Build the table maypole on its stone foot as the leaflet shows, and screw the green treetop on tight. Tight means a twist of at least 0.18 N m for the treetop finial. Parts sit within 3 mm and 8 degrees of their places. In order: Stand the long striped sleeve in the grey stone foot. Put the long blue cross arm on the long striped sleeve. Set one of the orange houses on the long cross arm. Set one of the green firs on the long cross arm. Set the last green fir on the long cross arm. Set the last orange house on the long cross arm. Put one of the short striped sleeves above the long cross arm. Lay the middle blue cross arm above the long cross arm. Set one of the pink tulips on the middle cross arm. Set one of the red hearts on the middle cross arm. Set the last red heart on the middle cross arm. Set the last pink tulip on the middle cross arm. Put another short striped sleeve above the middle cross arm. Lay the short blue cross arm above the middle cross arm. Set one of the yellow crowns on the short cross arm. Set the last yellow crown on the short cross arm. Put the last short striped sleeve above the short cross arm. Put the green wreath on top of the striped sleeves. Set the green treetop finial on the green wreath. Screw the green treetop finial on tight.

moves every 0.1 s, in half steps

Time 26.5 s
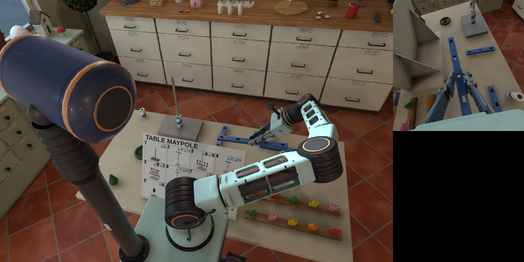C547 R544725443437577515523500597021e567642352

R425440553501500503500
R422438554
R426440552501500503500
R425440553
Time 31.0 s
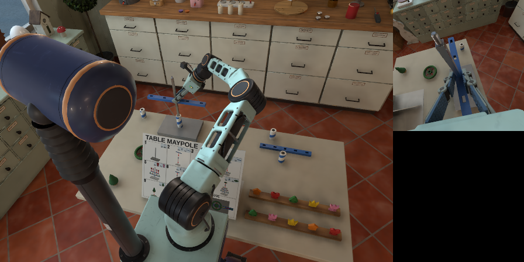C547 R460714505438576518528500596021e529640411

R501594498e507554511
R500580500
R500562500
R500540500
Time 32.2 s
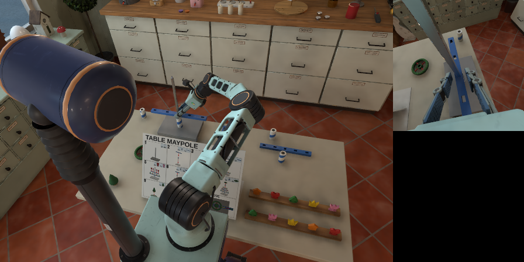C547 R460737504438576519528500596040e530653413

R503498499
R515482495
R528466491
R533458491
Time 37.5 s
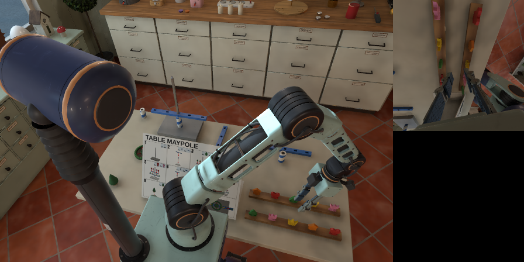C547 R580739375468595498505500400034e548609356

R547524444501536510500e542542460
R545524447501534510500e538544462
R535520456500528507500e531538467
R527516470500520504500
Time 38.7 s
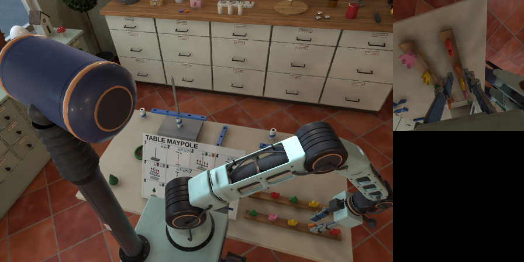C547 R592754360460591511472499404034e560625347

R499528502
R500510500
hold
hold
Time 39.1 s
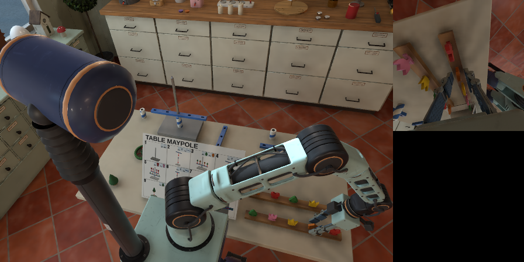C547 R592757360460591511472500404034e561627347

R500500500500500500466
hold
hold
hold
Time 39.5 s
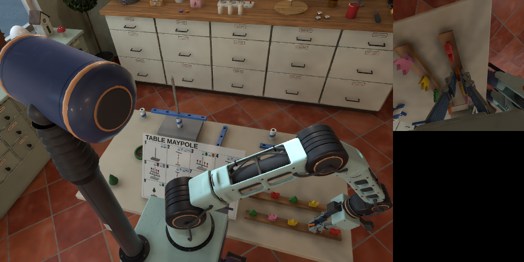C547 R592757360460591511472500404008e561627347

hold
hold
R500488500
R499466502
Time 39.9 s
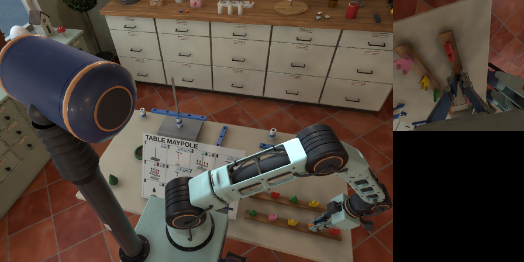C547 R592757360460591511472500404007e561626347

R490450517
R475446543
R461452567
R452456583
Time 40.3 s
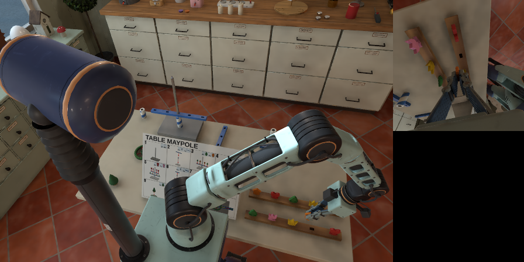C547 R587746368461591511472500404007e555617351

R448464590
R445468593
R446472596
R449474595
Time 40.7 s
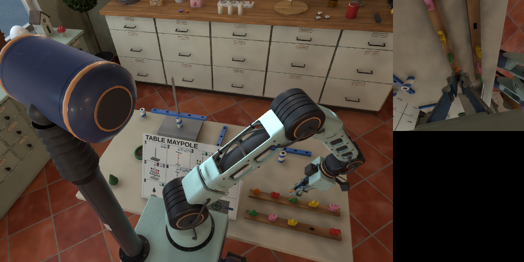C547 R575738389461591511472499404007e547609360

R449476595
R448478597
R448480597
R450480598
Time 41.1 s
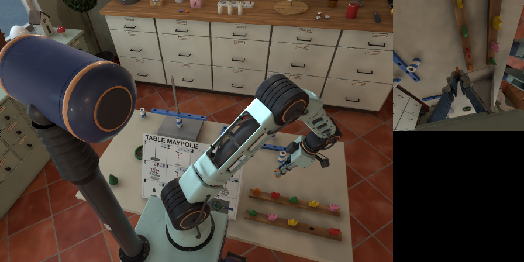C547 R564734409461591510472499404007e540606369

R451480596
R451480596e478498534
R450480598
R450480598
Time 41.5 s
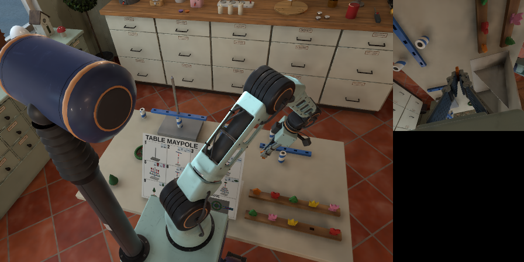C547 R554729431461591510472499404007e535605378

R450480598
R449480595
R449482595
R450480598
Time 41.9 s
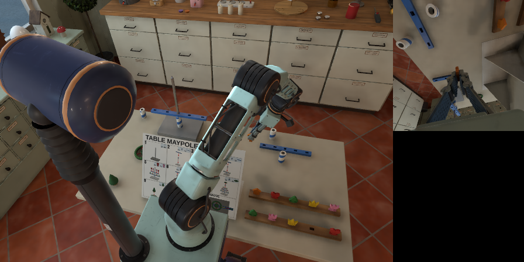C547 R543725452461591510472499404007e529608387

R456482588
R466488566
R478492542
R491496520
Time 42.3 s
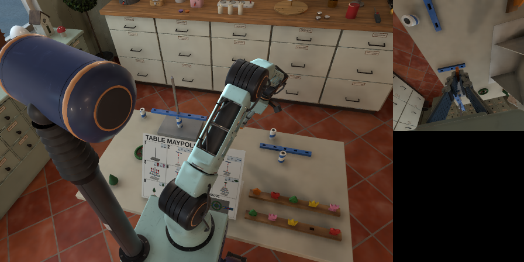C547 R535722467461591510472499404007e525611395

hold
hold
R501500498
hold
hold
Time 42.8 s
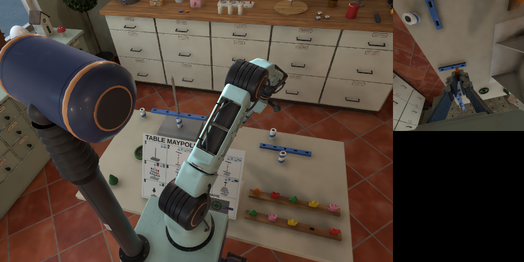C547 R535722467461591511472499404007e525611395

B500503500
B500508500
B500513500
B500518500
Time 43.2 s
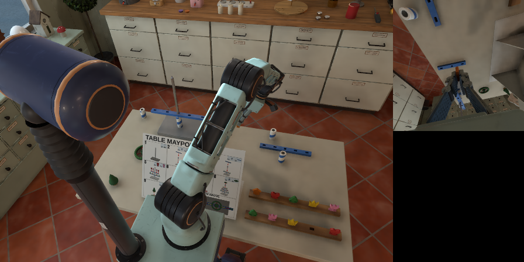C547 R531722468461591511472499404007e522611395

B500522500
B500527501
B500530501
B500532500
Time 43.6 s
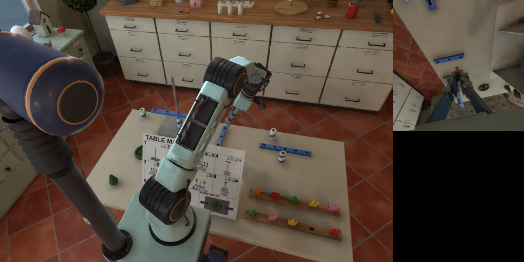C547 R519722472461591511472499404007e512611399

B500535500
B500537500
B500537501
B500536501
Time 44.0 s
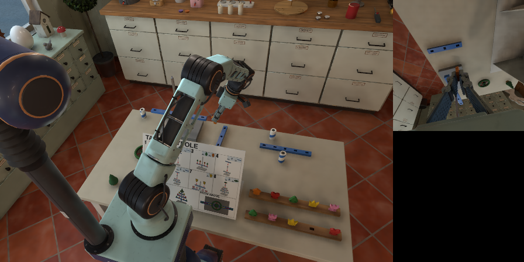C547 R504722477461591510472499404007e496611403

B499534500
B499533500
B500531500
B500527501
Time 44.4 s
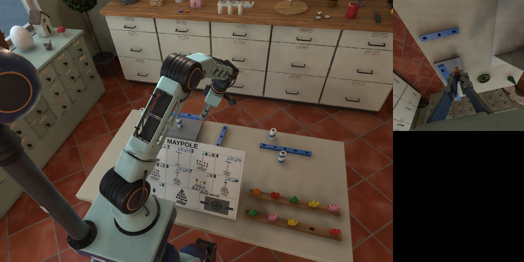C547 R490722481461591510472499404007e482611407

B500522501
B500519500
B500514500
B500509500
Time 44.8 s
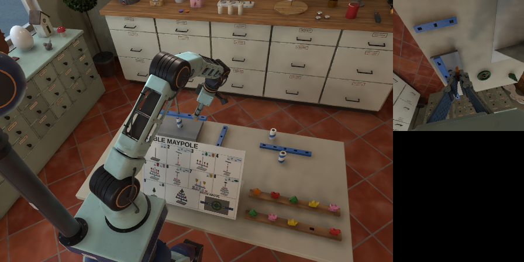C547 R483722483461591510472499404007e474611410

hold
hold
hold
hold
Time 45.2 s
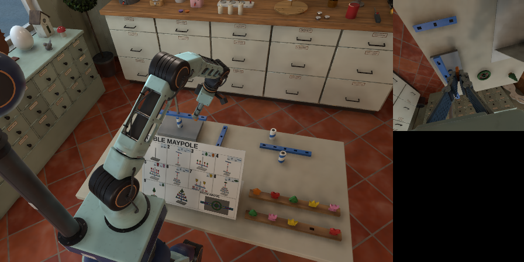C547 R483722483461591510472499404007e474611410

hold
R491496520
R479492541
R468488562
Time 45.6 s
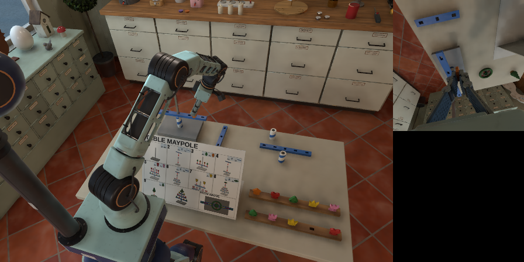C547 R480721489461591510472499404007e472613412

R463488571
R469506561
R478528542502502501500
R490538522
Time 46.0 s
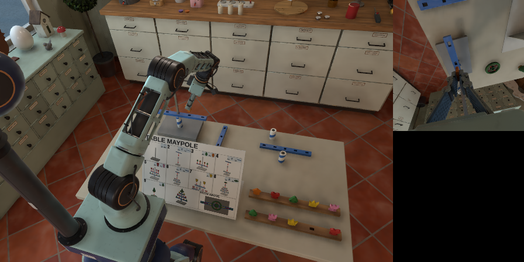C547 R474723500461591510472498404007e469620420

R499536506
R500522500
hold
hold
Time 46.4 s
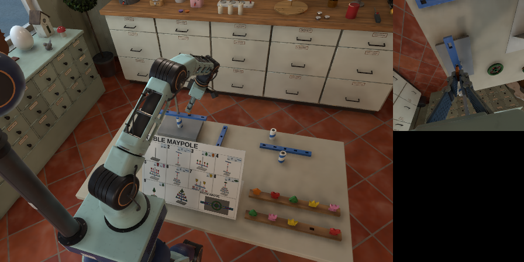C547 R474728501461591511472499404007e470622421

hold
R503504499500498500500
R502510501
R500514500
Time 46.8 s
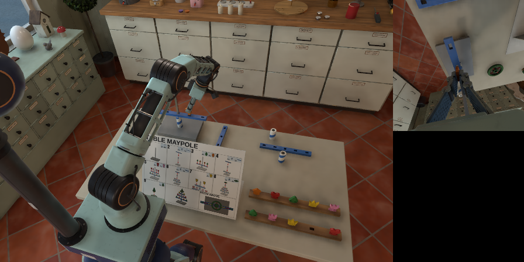C547 R474729501460591510473499404007e470623422

R500516500
R500518500
R500518500
hold
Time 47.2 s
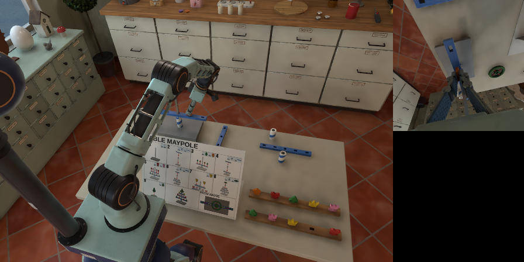C547 R474733500460591510473499404007e471625423

R500504500
hold
hold
R500500500500500500519
hold
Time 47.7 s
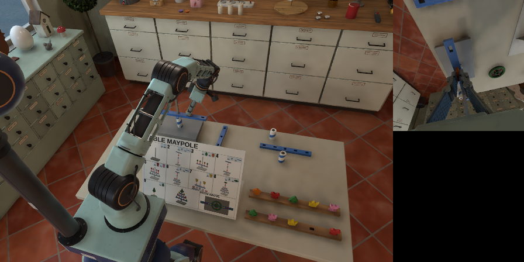C547 R474733500461591511473499404009e471625423

hold
hold
hold
hold
R505488499
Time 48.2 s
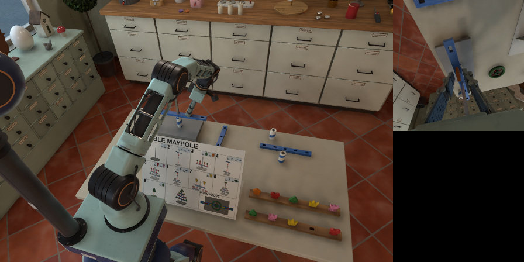C547 R474733500461591511473499404026e471625423

R515466495
R522452494
R522452494
R514466496
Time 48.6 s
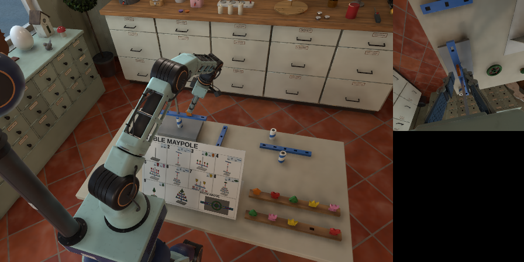C547 R478724499461591511472500404026e471621420

R504486498
hold
hold
R520502482499500497500
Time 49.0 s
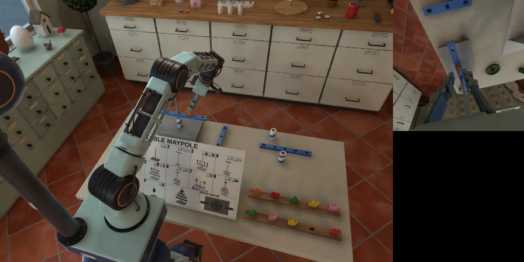C547 R479722499461591511473499404026e471621420

R542504460498500496500
R561508439499500495500
R570512428497500494500
R573512422498502492500
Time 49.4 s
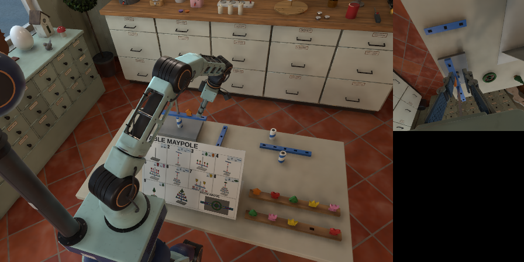C547 R488724489464593510473499404026e475617414

R575514419498502492503
R574514421498500492500
R574516421496500491500
R571516421496500491500
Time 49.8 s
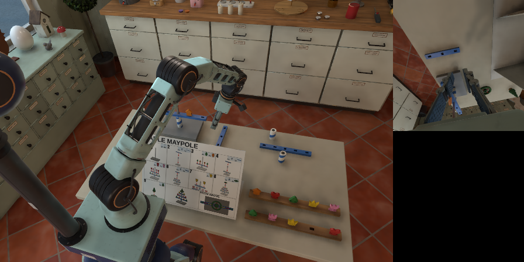C547 R506727470470595509472500404029e479613407

R570514420496500491500
R572516420496500491500
R572516420496500491503e528498468
R573516422496500491500
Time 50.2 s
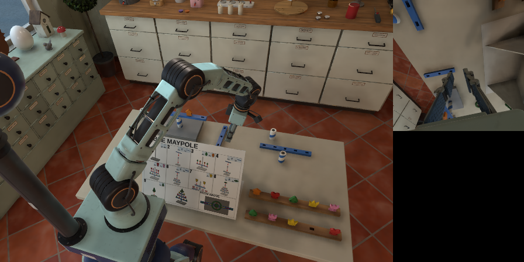C547 R520730455476597507472500404031e484611400

R572514420496500491500
R572516420496500491500
R572516420498500492500
R574516421498500492500
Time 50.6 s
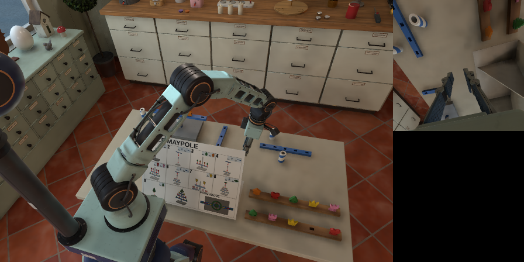C547 R538734435483598505472499404032e490612393

R571516421496500491500
R571516421496500491500
R572516420497500489500
R575516419497502489500
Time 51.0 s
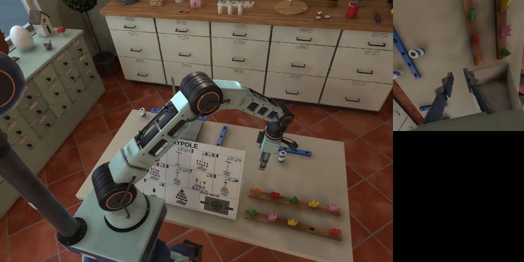C547 R553737418489599503472499404032e496615388

R572518420496502491500
R570520423498500492500
R570522423498500492500
R572526424498500492500
